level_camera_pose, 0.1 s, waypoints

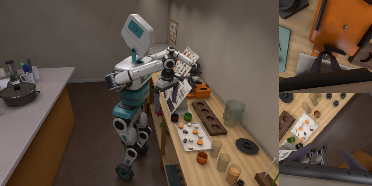R 137 571 814, 0 100 0, -78 0 -63, 128. L 465 876 1478, -17 98 -12, 56 0 -83, 32. Base. Camera 932, -1 51 86, 100 2 0
R534643454500600500422500437128 L616719619483598488556500417032 B500500500

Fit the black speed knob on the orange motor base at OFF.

L616718619483598488555500417049
